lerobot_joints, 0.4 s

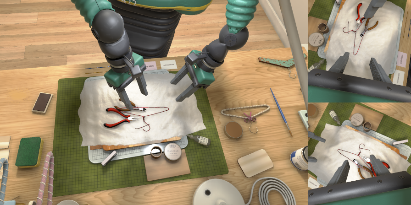R joints 1 58 49 85 137 -42 -8, 524 136 905, 10 30 -95, 91 -41 -3, 60. L joints 27 32 2 125 50 32 48, 432 254 879, 21 -37 -91, -87 -49 0, 60. Torso joints 644. Camera 844 244 1515, -47 -7 -88, -29 96 7
{"right_j1.pos": 0.6, "right_j2.pos": 57.6, "right_j3.pos": 49.4, "right_j4.pos": 85.4, "right_j5.pos": 136.9, "right_j6.pos": -41.7, "right_j7.pos": -8.1, "right_grip.pos": 54, "left_j1.pos": 27.4, "left_j2.pos": 32.1, "left_j3.pos": 2.0, "left_j4.pos": 124.7, "left_j5.pos": 50.5, "left_j6.pos": 31.7, "left_j7.pos": 47.8, "left_grip.pos": 54, "t1.pos": 644.1}

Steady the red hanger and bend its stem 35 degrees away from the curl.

{"done": true}
